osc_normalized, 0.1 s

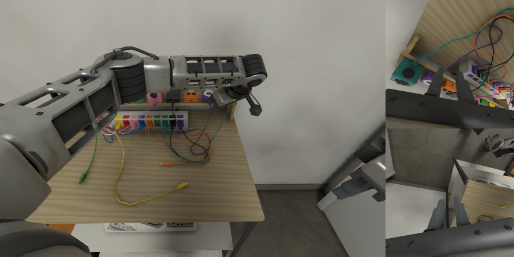R 392 -167 194, 11 14 -98, -78 63 0, 19. L 603 159 159, 34 41 -84, -82 57 -5, 26. Base. Head 25 42. Camera 116 35 504, 67 31 -67, 42 -91 0

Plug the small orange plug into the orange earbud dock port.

[0.000, 0.000, 0.000, 0.000, 0.000, 0.000, 0.66, -0.138, 0.081, -0.021, -0.026, 0.015, 0.157, 0.53, 0.000, 0.000, 0.000, 0.000, 0.000]
